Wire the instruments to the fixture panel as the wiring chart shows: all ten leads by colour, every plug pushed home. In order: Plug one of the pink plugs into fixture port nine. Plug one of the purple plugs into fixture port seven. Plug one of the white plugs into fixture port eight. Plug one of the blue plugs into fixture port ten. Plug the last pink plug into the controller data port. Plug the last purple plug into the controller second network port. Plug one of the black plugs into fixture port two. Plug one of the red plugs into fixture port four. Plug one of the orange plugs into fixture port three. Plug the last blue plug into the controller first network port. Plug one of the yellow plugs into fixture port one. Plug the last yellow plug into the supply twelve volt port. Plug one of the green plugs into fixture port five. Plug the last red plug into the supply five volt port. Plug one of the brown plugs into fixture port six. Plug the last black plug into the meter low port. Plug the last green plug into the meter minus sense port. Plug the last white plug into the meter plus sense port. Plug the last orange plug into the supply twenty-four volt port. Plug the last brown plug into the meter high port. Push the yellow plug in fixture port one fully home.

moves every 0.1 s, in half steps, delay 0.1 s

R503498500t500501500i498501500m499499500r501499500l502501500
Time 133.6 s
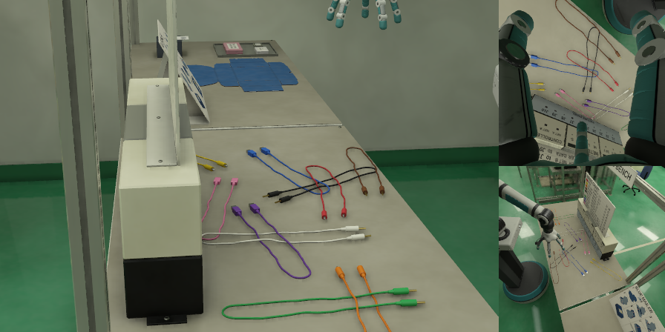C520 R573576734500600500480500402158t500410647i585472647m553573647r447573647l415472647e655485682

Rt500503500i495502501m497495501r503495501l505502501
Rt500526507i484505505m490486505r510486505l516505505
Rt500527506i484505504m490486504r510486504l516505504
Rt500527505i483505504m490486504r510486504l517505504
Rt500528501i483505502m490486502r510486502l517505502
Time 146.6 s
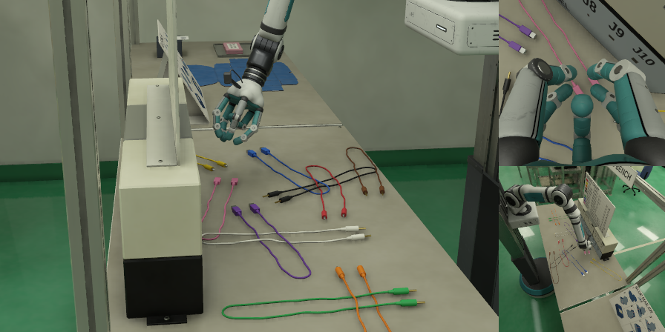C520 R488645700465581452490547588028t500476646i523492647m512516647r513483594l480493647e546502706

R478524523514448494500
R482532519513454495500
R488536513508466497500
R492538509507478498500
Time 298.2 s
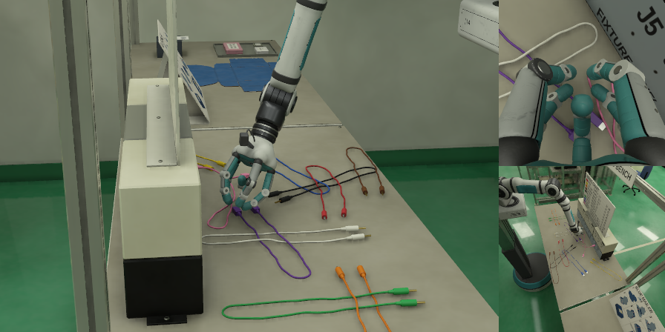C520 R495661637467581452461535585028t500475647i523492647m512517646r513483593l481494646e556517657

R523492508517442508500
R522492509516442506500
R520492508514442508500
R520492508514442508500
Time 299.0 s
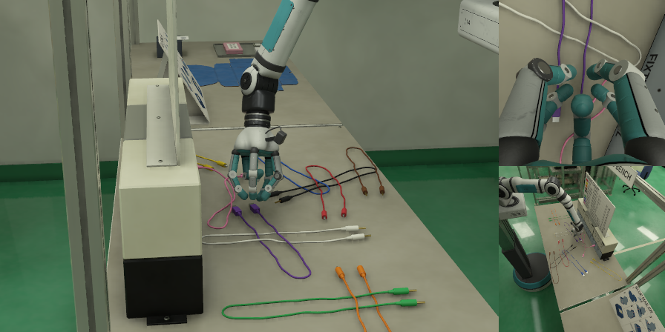C520 R503658641497590456406512532028t500475647i523492647m512517646r513483593l481494646e556515655

R512492505513440507500
R510492507513440507500
R509492505513442507500
R507492504512442505500
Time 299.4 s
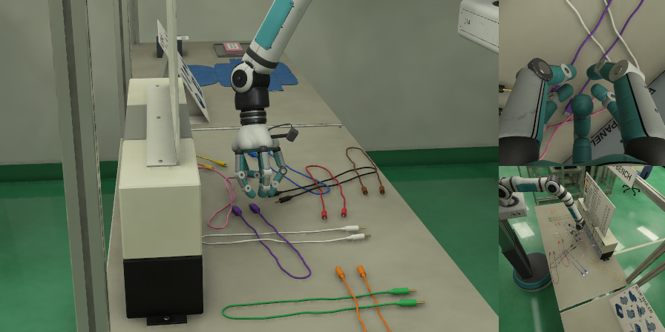C520 R506657642511594468402505483028t500475647i523492647m512517646r513483593l481494646e555513651

R506492505512440505500
R503492506512440505500
R502492504512442505500
R500492503513442504500
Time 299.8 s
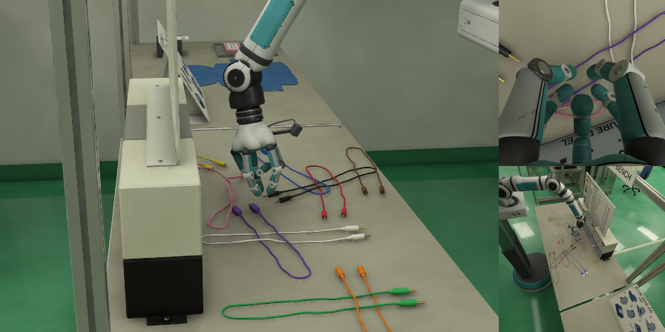C520 R507656644518597483419504442028t500475647i523492647m512517646r513483593l481494646e555512646

R499492504513440504500
R496492504511440502500
R496492504513440501500
R494492503513440501500
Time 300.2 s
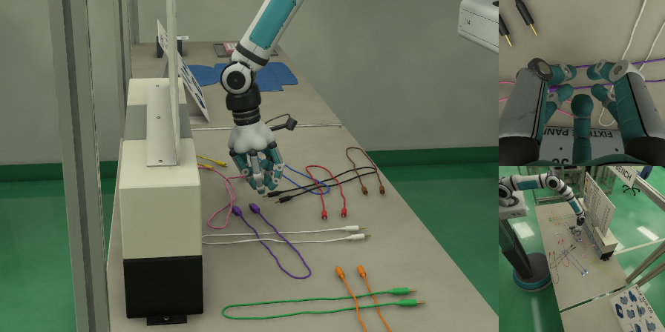C520 R506654645519598500452509413028t500475647i523492647m512517646r513483593l481494646e554510640

R492492503513442501500
R492494503513442501500
R490494505513440501500
R489492503514440499500
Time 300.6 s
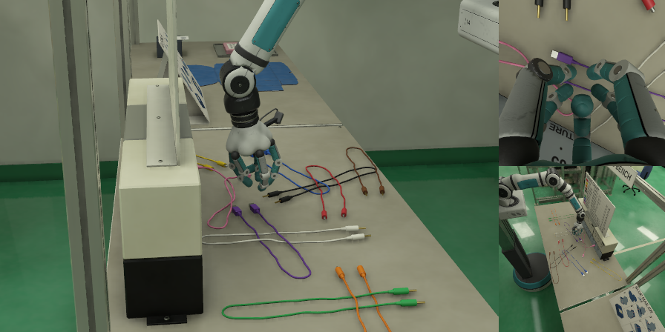C520 R504653646516598515489517402028t500475647i523492647m512517646r513483593l481494646e554509635

R487492502514442499500
R486492501514442499500
R486492503515442498500
R486492503517442499500
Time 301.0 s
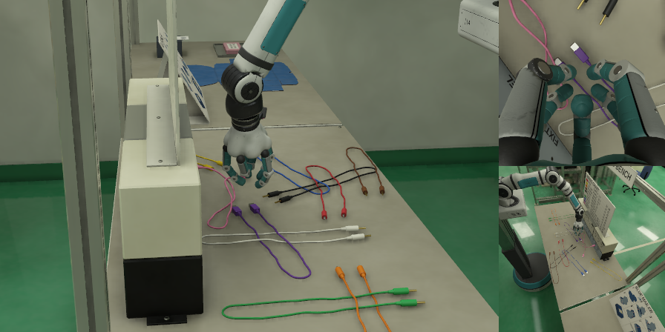C520 R500652647505595532538528412028t500475647i523492647m512517646r513483593l481494646e555508629

R486494503517442499500
R487502502515446498500
R490512502514454497500
R493524502511466497500
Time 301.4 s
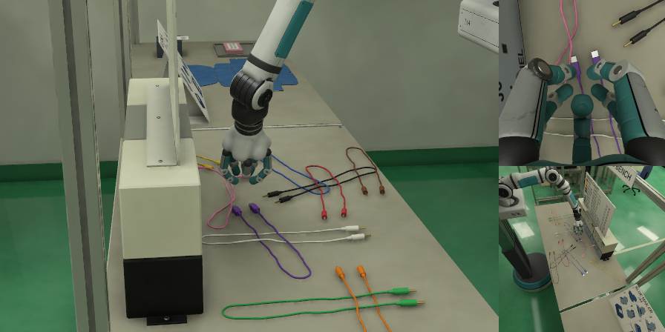C520 R497652648490590542570536439028t500475647i523492647m512517646r513483593l481494646e555508626

R494530503508478500500
R497528503504488501500
R501522501
R501512501
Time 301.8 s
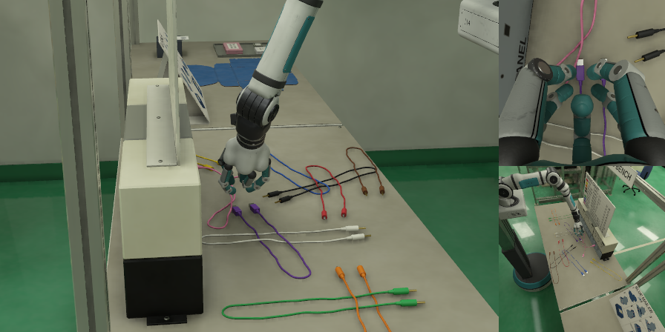C520 R495658648485588545579538452028t500475647i523492647m512517646r513483593l481494646e554514625

hold
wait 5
R503498503
hold
hold
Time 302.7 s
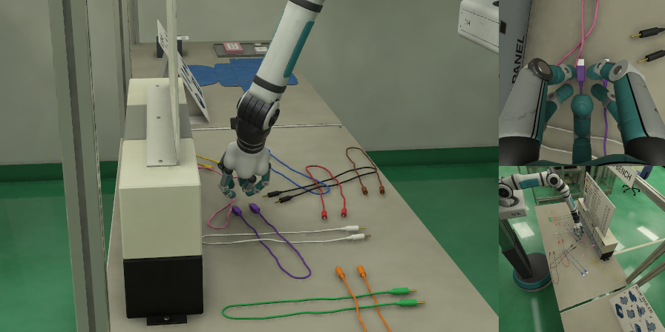C520 R495659648485588545579538452028t500475647i523492647m512517646r513483593l481494646e554514625

hold
R503500497504500501500
R507502490513500504500
R512508481521500506500
R515512473529500510500
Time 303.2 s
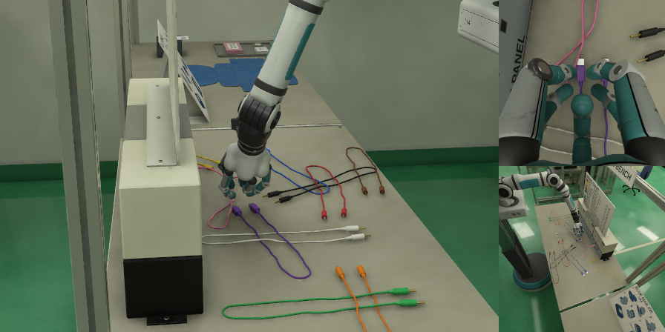C520 R496660647483585550578542454028t500475647i523492647m512517646r513483593l481494646e554517620

R514512470533498512500
R514510470533498512500
R512508478526500510500
R509504487516500506500
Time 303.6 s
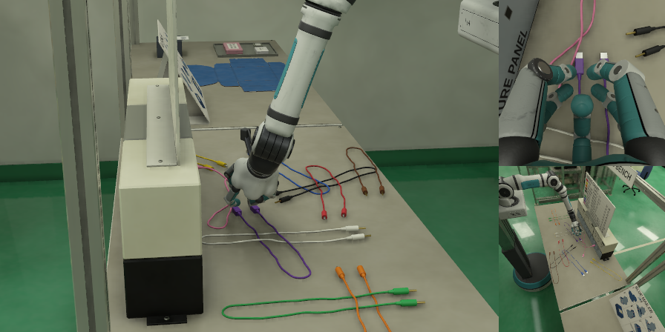C520 R498662641477570568574558466028t500475647i523492647m512517646r513483593l481494646e556527609

R504502496507500504500
hold
hold
R503498503
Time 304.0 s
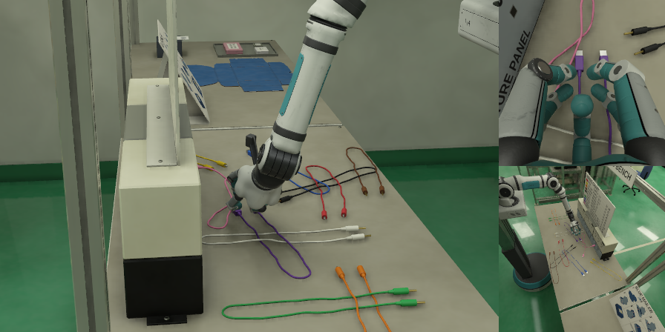C520 R499662639475565571573561469028t500475647i523492647m512517646r513483593l481494646e556529607

hold
R500500508
R496504516
R494510527
R490514534
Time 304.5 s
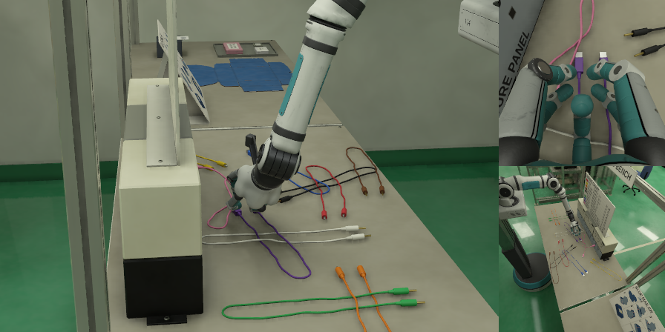C520 R499663641475565571573561469028t500475647i523492647m512517646r513483593l481494646e556529608

R490518537
R491520536500500500500
R495524526
R496524516
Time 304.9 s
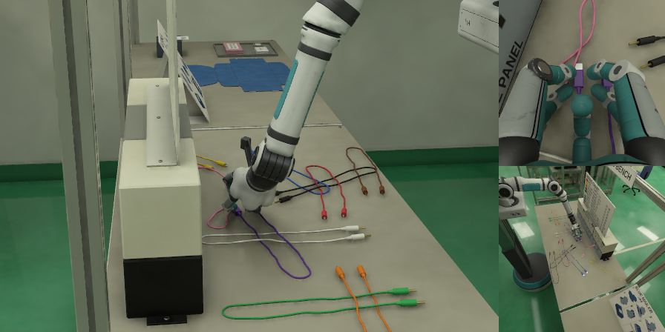C520 R496668649475565571573561469028t500475647i523492647m512517646r513483593l481494646e555536614

R499520507
R500516503
R503512503
R503506503m499501501l499501501
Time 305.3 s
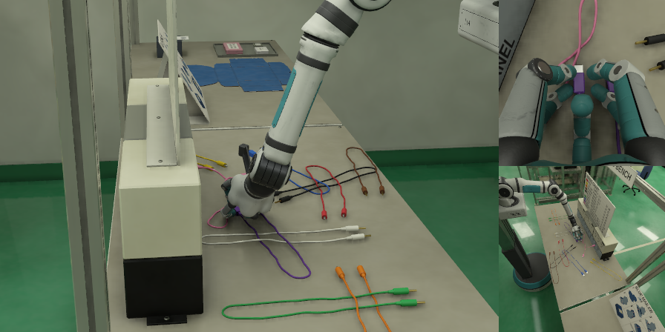C520 R495672650475565572573561469028t500475647i523492647m513515646r513483593l482493646e555540615

Rm497503502l496502502
R502504504m495505502l494504503
Rm494507502l492505503
Rm493509502l491506503
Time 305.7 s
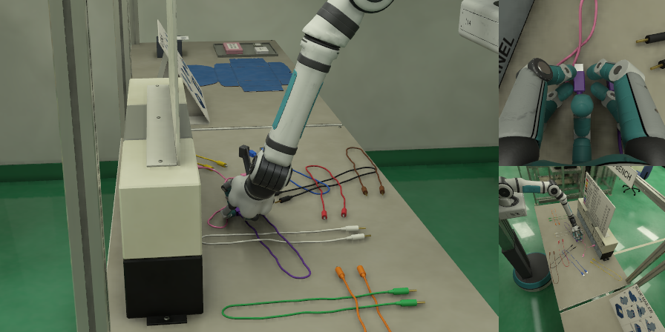C520 R495672650475565572573561469028t500475647i523492647m513514647r513483593l483493646e555540615

Rm490499500l505508500
Rm488490492l510507495
hold
Rm494496495l503505498
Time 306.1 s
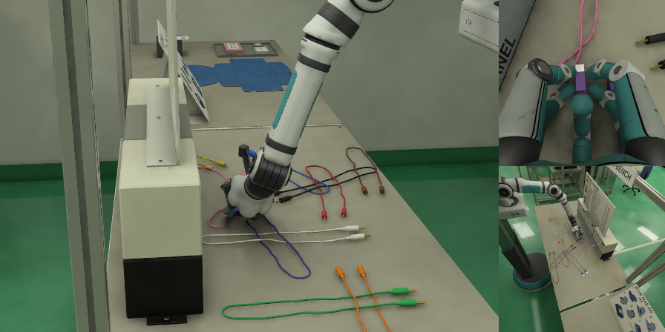C520 R495672650475565572573561469023t500475647i523492647m508510645r513483593l487494646e555540615

Rm494498497l500507500
Rm493497497
Rm493496496l499507500
Rm493495496l498506500
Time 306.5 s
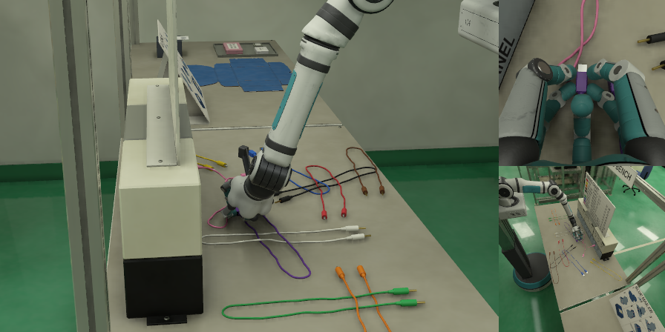C520 R495672650475565571573562469024t500475647i523492647m508511644r513483593l487494646e555540615

hold
Rl497506501
Rl496507501
hold
Rl495506502
Rm494494498l506505499
Rm491489491l513506492
hold
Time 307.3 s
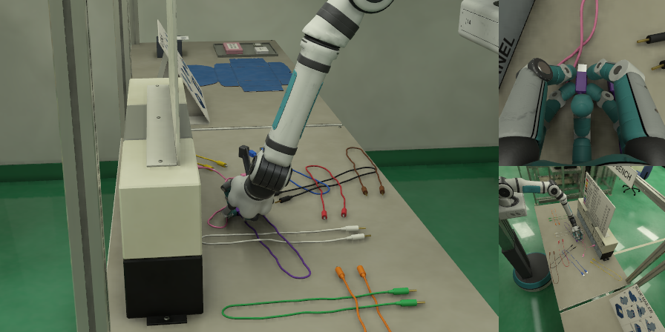C520 R495672650475565571573561469023t500475647i523492647m508510645r513483593l487494646e555540615

Rl512507491
Rl510509493
Rm490492492
hold
